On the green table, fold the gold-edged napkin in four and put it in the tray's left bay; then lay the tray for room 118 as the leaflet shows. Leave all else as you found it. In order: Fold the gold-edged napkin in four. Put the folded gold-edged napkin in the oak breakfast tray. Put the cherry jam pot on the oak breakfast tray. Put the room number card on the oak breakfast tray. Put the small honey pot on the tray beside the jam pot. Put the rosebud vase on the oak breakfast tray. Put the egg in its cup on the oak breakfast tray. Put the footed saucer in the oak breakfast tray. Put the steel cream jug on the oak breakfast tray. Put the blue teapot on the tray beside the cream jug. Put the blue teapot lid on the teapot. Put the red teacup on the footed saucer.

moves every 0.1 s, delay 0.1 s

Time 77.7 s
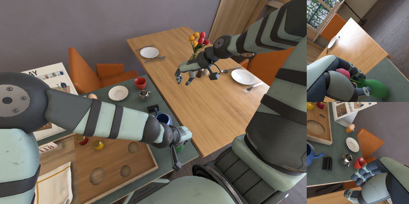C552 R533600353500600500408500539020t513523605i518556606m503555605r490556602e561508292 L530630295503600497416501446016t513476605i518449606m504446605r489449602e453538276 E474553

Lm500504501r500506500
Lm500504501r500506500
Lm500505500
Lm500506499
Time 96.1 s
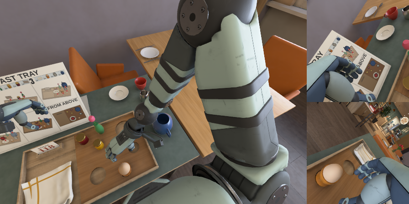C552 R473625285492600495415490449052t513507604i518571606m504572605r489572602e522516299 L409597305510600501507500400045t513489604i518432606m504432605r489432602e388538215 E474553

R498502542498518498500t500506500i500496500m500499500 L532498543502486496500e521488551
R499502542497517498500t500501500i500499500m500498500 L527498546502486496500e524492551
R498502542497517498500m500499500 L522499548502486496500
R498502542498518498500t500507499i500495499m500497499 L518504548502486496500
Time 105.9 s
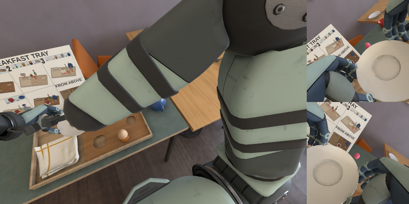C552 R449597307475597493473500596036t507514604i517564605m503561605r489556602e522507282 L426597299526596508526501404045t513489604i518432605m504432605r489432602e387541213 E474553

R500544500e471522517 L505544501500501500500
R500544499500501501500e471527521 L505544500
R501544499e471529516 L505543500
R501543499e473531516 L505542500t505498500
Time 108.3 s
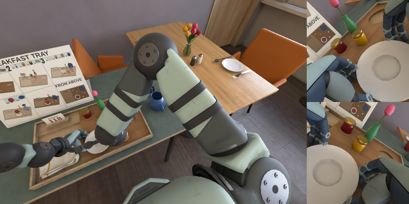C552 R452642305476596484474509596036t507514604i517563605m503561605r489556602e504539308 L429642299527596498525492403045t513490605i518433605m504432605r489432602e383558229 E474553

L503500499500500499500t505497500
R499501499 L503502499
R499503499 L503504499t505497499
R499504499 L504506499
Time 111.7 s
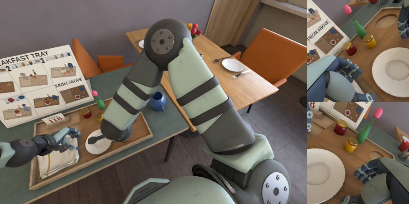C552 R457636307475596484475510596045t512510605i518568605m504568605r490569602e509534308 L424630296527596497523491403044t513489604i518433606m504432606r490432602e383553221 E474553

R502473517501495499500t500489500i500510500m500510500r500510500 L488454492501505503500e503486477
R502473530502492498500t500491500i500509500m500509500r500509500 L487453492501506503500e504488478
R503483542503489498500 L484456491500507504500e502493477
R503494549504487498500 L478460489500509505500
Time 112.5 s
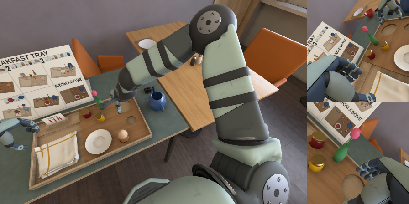C552 R458624340485598488449503586071t512498605i518581605m503581605r489582602e531531318 L403599287512599497498497400044t513489604i518433606m504432606r490432602e384550199 E474553

R512499549505486498500 L468500483503513507500
R517499548506487499500 L473504487503511506500
R520499546506487500500 L480505490502508505500
R522499545505487500500 L487503492501506503500
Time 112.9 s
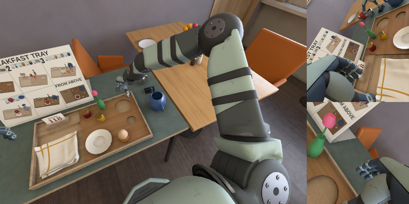C552 R462624359489599493435498576071t512498605i518581605m503581605r489582602e539536323 L390599280503600500482500402044t513489604i518433606m504432606r490432602e384558192 E474553

R523499545505487500500 L494502495
R523500544506488500500
R523502542506488500500
R522504540505489500500
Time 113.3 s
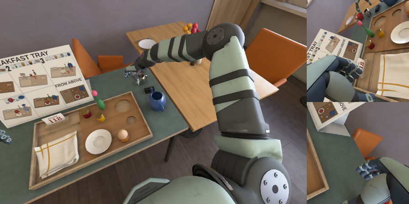C552 R471624380490600499422493562071t512498605i518581605m503581605r489582602e544542327 L386601278501600501477501403044t513489604i518433606m504432606r490432602e384560190 E474553

R520505536504490501500
R517505531504492501500
R513505523503494500500
R509504515502495500500
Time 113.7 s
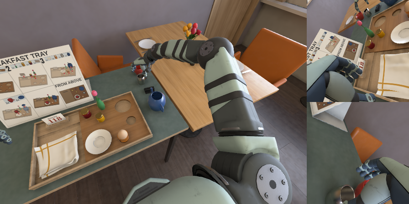C552 R479627398490599504413489547071t512498605i518581605m503581605r489582602e545552330 L386601278501600501477501403044t513489604i518433606m504432606r490432602e383560190 E474553

R505502507 L501499499
hold
hold
hold
hold
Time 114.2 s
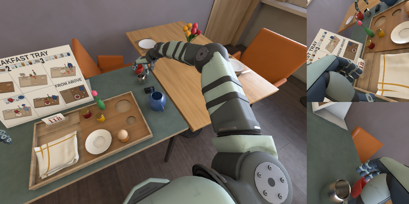C552 R481628401490599505411489544071t512498605i518581605m503581605r489582602e544557331 L386601278501600501477501403044t513489604i518433606m504432606r490432602e384560190 E474553

hold
hold
R500499499
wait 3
R500508499t500503500i500496500m500496500r500497500
R499518500i500498500m500499500r500495500
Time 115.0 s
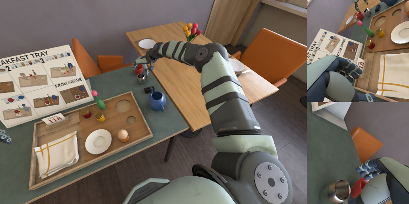C552 R481628401490599505411489544071t512498605i518581605m503581605r489582602e544557331 L386601278501600501477501403044t513489604i518433606m504432606r490432602e384560190 E474553

R500523500t501510501i500494501m500497500
R501522500t500501500i500497500m500498500r500499500
R501518499t500503500i500495500m500495500r500497500
R501513499t500501499m500495500r500496500
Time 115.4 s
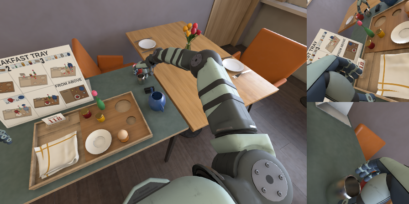C552 R480637401490599505411489544060t513504605i518576606m504578605r490577602e542564332 L386601278501600501477501403044t513489604i518433606m504432606r490432602e384560190 E474553

R501506499i500496500m500495500r500496500
Rt500503500i500495500m500495500r500495500
Rt500505500i500495500m500495500r500495500
Rt500505500i500495500m500495500r500495500
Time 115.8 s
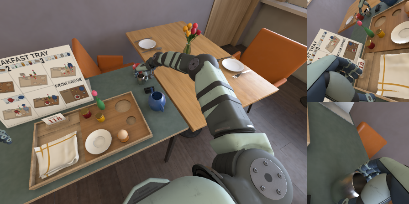C552 R480641401490599505411488545053t513505604i518571605m504572605r490573602e541566332 L386601278501600501477501403044t513489604i518433606m504432606r490432602e384560190 E474553

Rt500504500i500495500m500495500r500495500
Rt500499500i500495500m500495500r500495500
Rt500499500i500501500m500495500r500495500
Rt500509500i500497500m500499500r500495500
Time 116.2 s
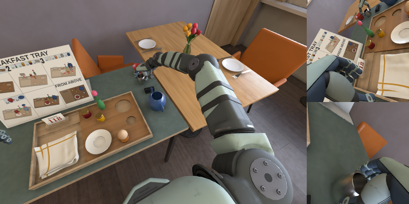C552 R480641401490599505411488545046t513508605i518566606m504566605r490566602e541566332 L386601278501600501477501403044t513489604i518433606m504432606r490432602e384560190 E474553

Rt501520498i500492499m500499499
Rt502527496i500487498m500496499
R501498498t501523495m500493498
R501489496t502523495i499484497m500491498r500498500
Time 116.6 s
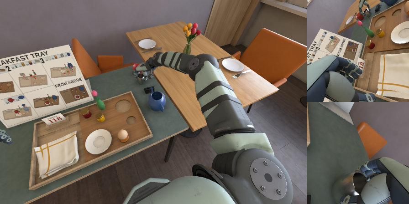C552 R480641401490599505411488545043t513511605i518567606m504567605r490562602e541566332 L386601278501600501477501403044t513489604i518433606m504432606r490432602e384560190 E474553

R501479492501502501500m500490498
R498474478501505501500e516466495
R497474463500508500500
R496476454500509500500
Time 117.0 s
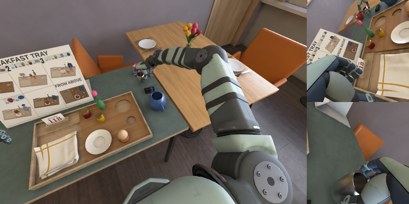C553 R480634396489599506413487548042t513511605i518566605m503566605r490560602e546557331 L386601278501600500477501403044t513489604i518433606m504432606r490432602e384560190 E474553

R495482452499510500500
R494490450499510500500
R494495449500510499500
R495498449500510499500
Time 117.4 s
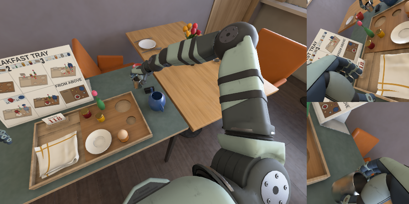C552 R477626376490599508421487560042t513511605i518566605m503566605r490560602e552541326 L386601278501600501477501403044t513489604i518433606m504432606r490432602e383560190 E474553

R495500449499511500500e492486492
R495501451499511500500e486488493
R496502453500510500500
R496505457500509500500
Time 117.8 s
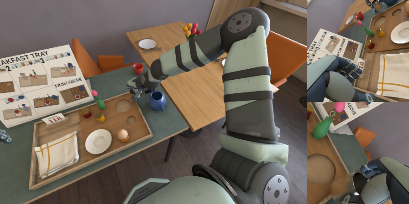C552 R475626354492599509432488572042t513511605i518566605m503566605r490560602e549533322 L386601279501600501477501403044t513489604i518433606m504432606r490432602e383560190 E474553

R496509461500509499500
R497511466500508499500
R498512471500506500500t500523495m501492498
R499511477500505500500
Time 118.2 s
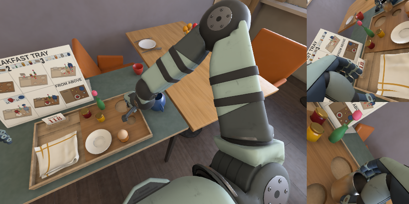C552 R474629337493599510441488580042t513511605i518566605m503566605r490560602e535529318 L386601279501600501477501403044t513489604i518433606m504432606r490432602e384560191 E474553

R500508484500504500500
R500503491
hold
hold
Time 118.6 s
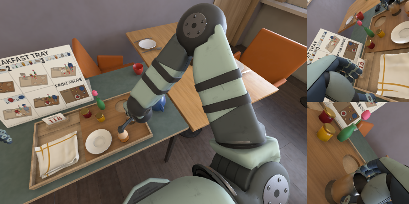C552 R473633330493599510446488583042t512511604i518566605m504566605r490560602e525530315 L386601279501600501477501403044t513489604i518433606m504432606r490432602e384560191 E474553

hold
R501500500
hold
R499504499
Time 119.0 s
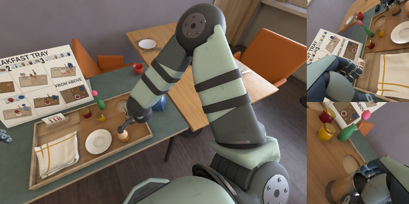C552 R473633330493599510446488583042t512511604i518566605m504566605r490560602e525530315 L386601279501600501477501403044t513489604i518433606m504432606r490432602e384560191 E474553

R498508498499501500500
R499508498
R501507499
R501507500
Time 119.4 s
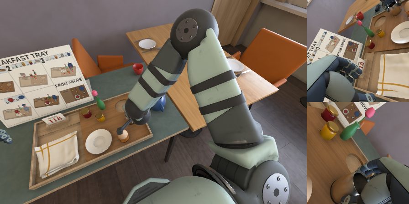C552 R472636329494599509446489584042t512511604i518566605m504566605r490560602e522532315 L386601279501600501477501403044t513489604i518433606m504432606r490432602e384560190 E474553

R501506500
R501504499t502523495
hold
hold
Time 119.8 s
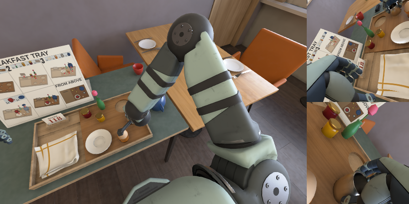C552 R472638329493599509446489584042t512511604i518566605m504566605r490560602e521534316 L386601279501600501477501403044t513489604i518433606m504432606r490432602e384560191 E474553

Rt501512499i500492499m500496499
Rt500499500i500499500m500499500
Ri500501500m500501500r500501500
hold
Rt501500500i500501500m500501500r500502500
Rt500499500i500501500m500501500r500502500
Rt500495500i500505500m500505500r500505500
Rt500493500i500509500m500509500r500511500
Rt500491500i500510500m500510500r500516500
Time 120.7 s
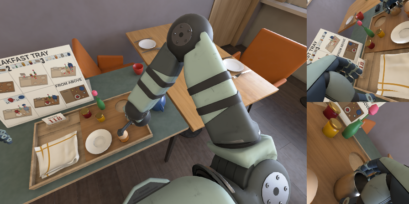C552 R472639329494599509446489584049t512508604i518569606m503570605r490563602e521534316 L386601279501600501477501403044t513489604i518433606m504432606r490432602e384560191 E474553

Rr500513500
Rt500497500m500503500
hold
hold
hold
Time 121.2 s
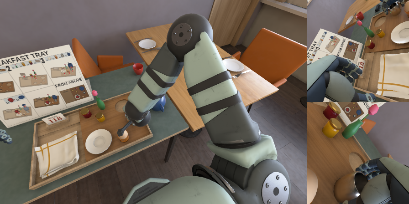C552 R472639329494599509446489584067t512499604i518579606m503579605r489579603e521534316 L386601279501600501477501403044t513489604i518433606m504432606r490432602e384560191 E474553

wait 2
R502489500
R503479500500499500500
R507473503499494500500e533484501
R512472507498489500500t501498500i500502500m500502500r500502500e551487506
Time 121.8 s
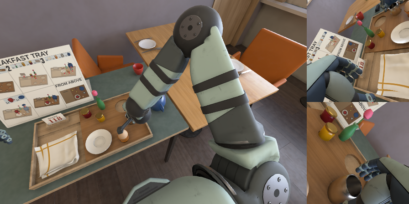C552 R473633329494599509445489583067t512499604i518579606m503579605r489579603e524531315 L386601279501600501477501403044t513489604i518433606m504432606r490432602e384560191 E474553

R516476510498486500500t501495500i500506500m500506500r500506500e559494508
R518483512498484499500t500492499i500506500m500509500r500508500
R518488513499482499500t500492499i500507499m500508500r500507499
R518491512499482499500r500505499
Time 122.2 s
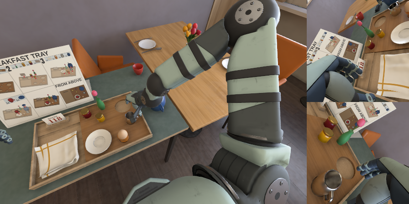C552 R479624335494600506428492569081t513493604i518586605m503586606r489586603e547528318 L386601279501600501477501403044t513489604i518433606m504432606r490432602e383560190 E474553

R518493512499482499500
R518495513499482499500
R519496513499482499500
R519496513499483499500
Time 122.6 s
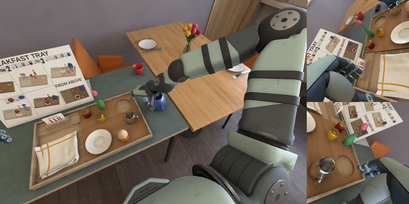C552 R487621341494600503412494548081t513489603i518587605m503589605r489590602e567532318 L386601279501600501477501403044t513489604i518433606m504432606r490432602e383560190 E474553

R519497513499483499500
R519497513500483499500
R518497513500483499500
R518498513500483499500
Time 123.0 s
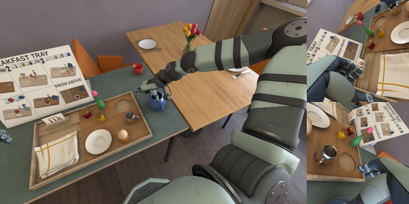C552 R495620347496600501403496524081t513489603i518587605m503589605r489590602e576536317 L386601279501600501477501403044t513489604i518433606m504432606r490432602e383560190 E474553

R519501513500483498500
R518503513500483498500
R516503511500485499500
R514503510500488499500
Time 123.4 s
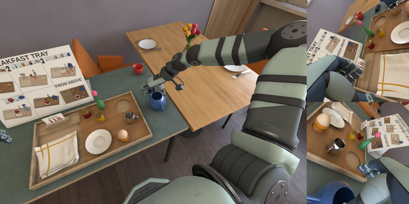C552 R502621353498600500400498498081t513489603i518587605m503589605r489590602e577538317 L386601279501600501477501403044t513489604i518433606m504432606r490432602e383560190 E474553

R510503507500491499500
R507502504500494499500
R504501502500497499500
hold
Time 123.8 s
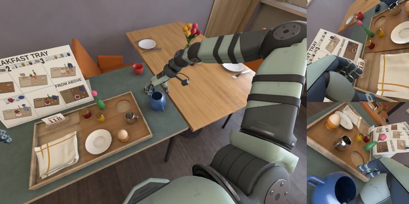C552 R506622356500600500401500485081t513489603i518587605m503589605r489590602e576538319 L386601279501600501477501403044t513489604i518433606m504432606r490432602e383560190 E474553

R501500499
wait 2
Rt500498499i500505498m500502499r500501500
Rt500491496i500513494m500508496r500504498
Rt500484491i500521488m500513492r500511494
Rt499484489i500518487m500514490r500514491
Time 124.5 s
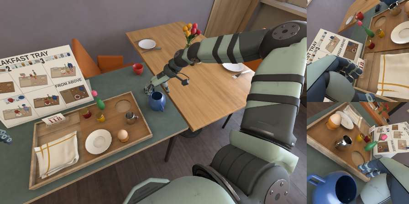C552 R506622356500600500401500485081t513487602i518591603m503592604r489591601e575538319 L386601279501600501477501403044t513489604i518433606m504432606r490432602e383560190 E474553

Rt499489491i500512491m500513490r500514491
Rt500494494i500507492m500509492
Rt501497497i500502497m500505496r500507494
Rt501498498
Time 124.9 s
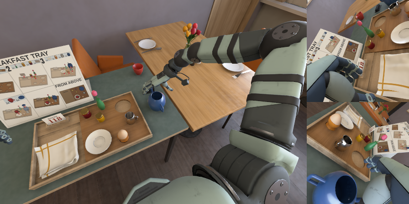C552 R506622356500600500401500485081t512470591i518610591m503608592r489607592e575538319 L386601279501600501477501403044t513489604i518433606m504432606r490432602e383560190 E474553

R500501499t500501501i500496503m500499502r500496503
R499509500500499500500t500504504i500495504m500495504r500495504
R497517501500498500500i500495504m500495504r500495504
R498522501t500504503i500495504m500495504r500496503
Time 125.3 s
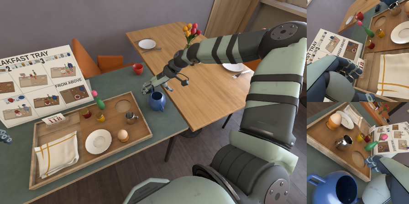C552 R506624356500600500401500485081t513471591i518607592m503608593r489606592e574539320 L386601279501600501477501403044t513489604i518433606m504432606r490432602e383560190 E474553

R500524500i500495504m500495504r500495504
R501520499i500495504m500495504r500495504
R501514499t500503502i500495504m500495504r500495504
R501507499t500503503i500494504m500494504r500494504
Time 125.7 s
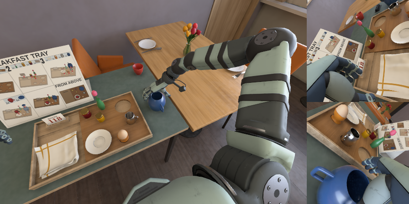C552 R505634356500600499401500484081t513474594i518601597m503602598r489601596e572544323 L386601279501600501477501403044t513489604i518433606m504432606r490432602e383560190 E474553

Rt500504503i500493504m500494503r500493504
Rt500504502i500492504m500494503r500493503
Rt500504502i500493504m500495503r500493503
Rt500504502i500494503m500495503r500494502
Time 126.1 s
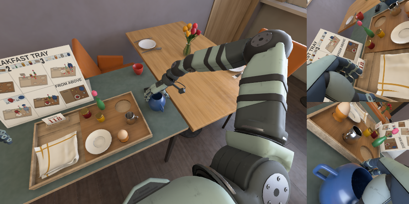C552 R505636356500600500401500484081t513479598i518593602m503595602r489593601e571545324 L386601279501600501477501403044t513489604i518433606m504432606r490432602e383560190 E474553

Rt500504502i500497501m500495502r500496501
Rt500505503i500501500m500494501r500495500
Rt500504502m500495500r500496500
Rt500505503i500502499m500495500r500496500
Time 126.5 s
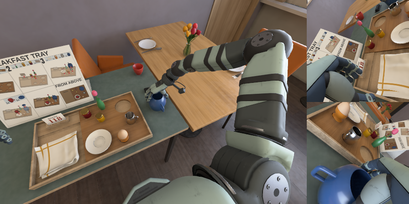C552 R505635356500600500401500484081t513484601i518589604m503588605r490586602e571545324 L386601279501600501477501403044t513489604i518433606m504432606r490432602e383560190 E474553

Rt500506502m500499500r500495500
Rt500506502i500495502m500498501r500498500
Rt500518503i499489503m500494500r500498500
R501498499t500528504i499484504m500490501r500496501
R500489499t500530503i499484503m500489500r500495501e504498497
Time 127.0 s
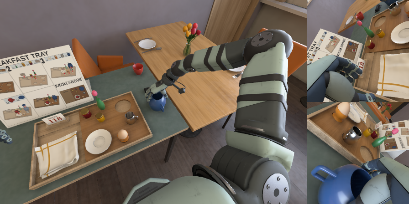C552 R505635356500600500401500484081t513487602i518589604m503587605r489583602e571545324 L386601279501600501477501403044t513489604i518433606m504432606r490432602e383560190 E474553

R499477498500499501500t500528503r501494501
R499461496501498501500i499486503
R498450494501497500500m501488501
R496447491500496500500t499527503
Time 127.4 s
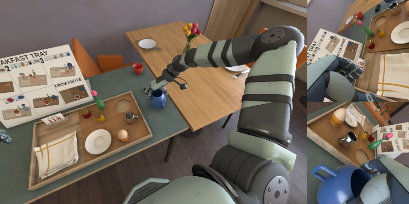C553 R505629356500600500402500483081t513490603i518586605m503586605r489583602e574540320 L386600278501600500477501403044t513489604i518433606m504432606r490432602e383560190 E474553

R495452489500494500500
R492466485500491500500
R490483481500489500500
R492497483500490500500t498527502m501489500
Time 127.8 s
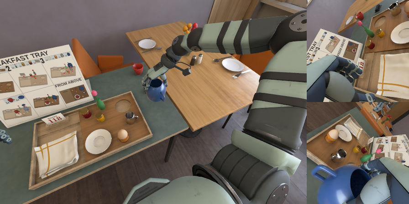C552 R502607351500600501404500473081t514490603i518586605m503586606r489583602e574531315 L386600279501600501477501403044t513489604i518433606m504432606r490432602e383560190 E474553

R495504488500493500500
R498504494
hold
hold
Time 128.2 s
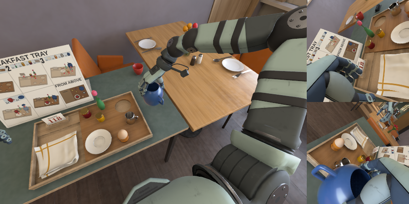C552 R499607346500600500407500463081t514491603i518587605m503586606r489583603e572530315 L386601279501600501477501403044t513489604i518433606m504432606r490432602e383560190 E474553

hold
B507504500
Rt497526502r502495501 B518511500
L498501501500500500500 B530518500
